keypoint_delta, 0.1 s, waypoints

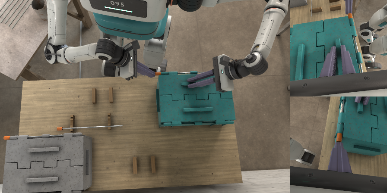R 30 927 327, 63 77 -8, 3 -13 -99, 0. L 194 903 280, -68 74 -3, -4 0 100, 13. Base. Camera 1074, 0 97 24, 100 0 0

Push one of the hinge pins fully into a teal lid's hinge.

R490499500503497501503497501 L498501501500499485500499511 B500500500
